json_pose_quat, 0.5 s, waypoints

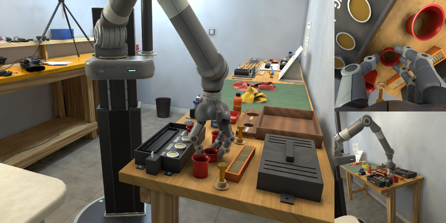R 462 374 42, -1 4 -100, -15 99 4, 52, tips 0 -40 176, 30 19 179, 0 36 178, -30 19 179. Base. Camera 1283 177 440, -95 5 -30, 6 100 0
{"arm": {"position": [0.462, 0.374, 0.042], "rotation": [0.002, 0.074, -0.997, -0.018], "gripper": 0.052, "thumb": [0.000, -0.040, 0.176], "index": [0.030, 0.019, 0.179], "middle": [0.000, 0.036, 0.178], "ring": [-0.030, 0.019, 0.179]}, "base": [0.000, 0.000, 0.000]}

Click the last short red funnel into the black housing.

{"arm": {"position": [0.462, 0.373, 0.053], "gripper": 0.035, "thumb": [0.000, -0.027, 0.174], "index": [0.030, 0.021, 0.177], "middle": [0.000, 0.027, 0.176], "ring": [-0.030, 0.020, 0.177]}}
